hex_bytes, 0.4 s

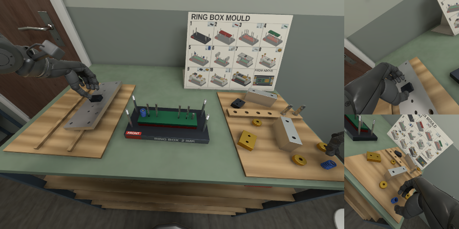R 423 282 125, 0 100 0, -20 0 98, 29, tips 15 24 125, 24 69 125, 6 69 126, -10 40 66, -22 39 59. L -279 263 361, 17 98 9, -5 10 -99, 32, tips 15 -23 124, 21 -70 125, 4 -70 125, -12 -71 122, -27 -73 109. Base. Head -4 30. Camera 337, 2 72 69, 100 -2 0

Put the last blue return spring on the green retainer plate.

83A8258F57E97FB7FFB1F800800800800800800800800800800800800800800800800800800800800800AAB800800800800800800800800800800800800800800800800800800800800
